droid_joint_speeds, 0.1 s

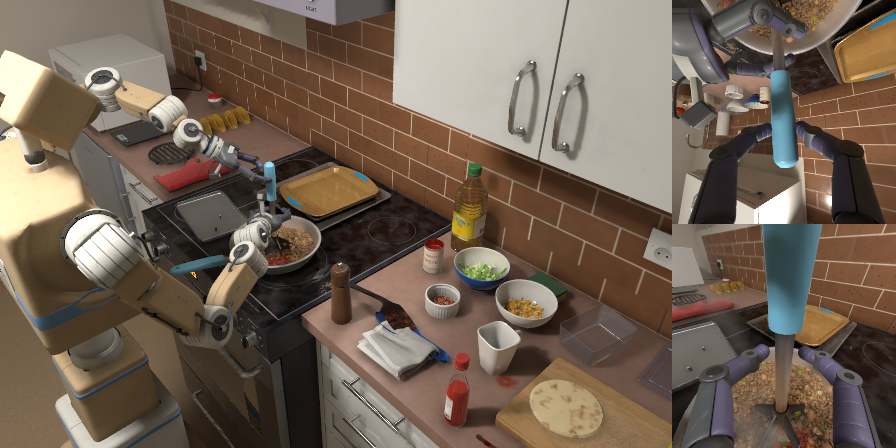R joints 25 6 -26 89 -23 -27 113, 568 -13 1062, 74 62 -25, 64 -77 0, 33, tips 0 -25 146, 0 25 147. L joints 108 15 -107 94 -35 -21 39, 554 -18 1182, 65 -51 -57, 62 79 -1, 22, tips 0 20 145, 0 -19 145. Torso joints 610. Base. Camera -212 -1190 1946, 54 63 -56, 75 -66 -3

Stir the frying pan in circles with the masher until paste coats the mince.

[-0.12, 0.13, 0.10, 0.49, -0.20, -0.27, 0.24, 0.75, 0.000, 0.000, 0.000, 0.000, 0.000, 0.000, 0.15, -0.03, 0.11, 0.03, -0.20, 0.08, 0.14, 0.94, 0.000, 0.000, 0.000, 0.000, 0.000, 0.000, 0.000, 0.000, 0.000, 0.00]
